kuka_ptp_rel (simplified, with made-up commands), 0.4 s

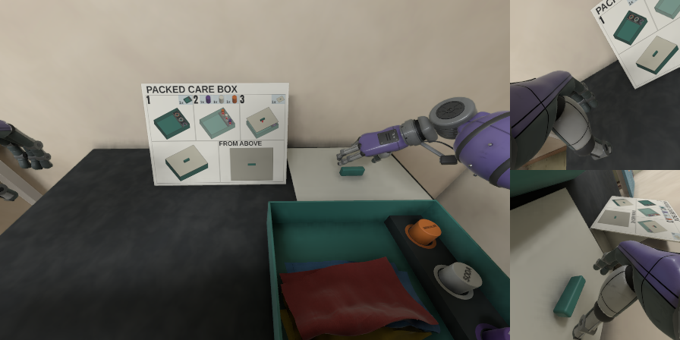R joints 100 56 -65 66 115 -64 -102, 636 -320 78, 48 1 -88, -2 100 0, 93, tips 15 -7 124, 23 101 126, 6 100 126, -10 40 66. L joints 150 98 -96 126 78 -80 36, 419 398 218, 0 0 -100, -99 -15 0, 60, tips 15 -9 124, 21 -84 126, 4 -84 126, -12 -85 121. Torso joints 356. Base. Head 0 42. Camera 191 0 441, 74 0 -67, 0 -100 0

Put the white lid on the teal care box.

R: PTP_REL {A1 -4.48, A2 -1.47, A3 0.89, A4 -2.08, A5 0.22, A6 2.66, A7 -3.68}
